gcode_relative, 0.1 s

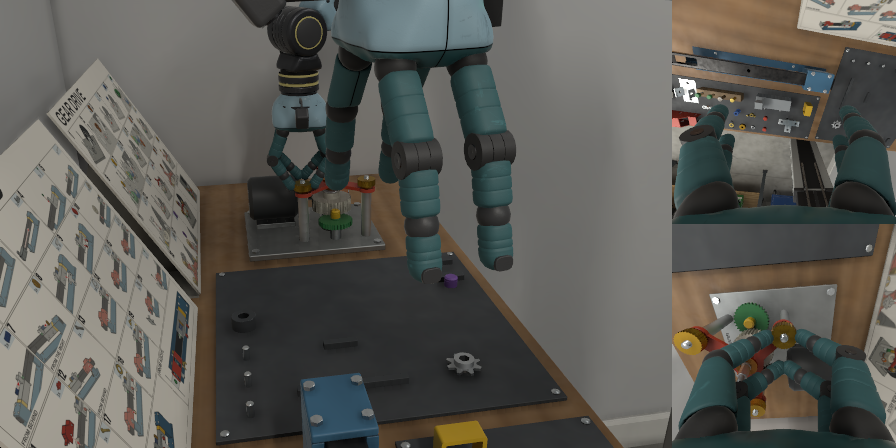R 388 -457 958, 1 0 -100, 98 -21 0, 20, tips 18 -18 130, 19 18 131, -19 5 126, -19 -5 126. L 489 163 1156, 0 0 -100, 0 -100 0, 112, tips 19 66 131, 19 -66 131, -19 -66 131, -19 66 131. Base. Camera 627 473 1286, -28 -88 -39, -95 31 -2

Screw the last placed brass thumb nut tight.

T1 G91 G1 X-0.5 Y0.1 Z0.4 A0.0 B0.0 C-2.0 S5.0
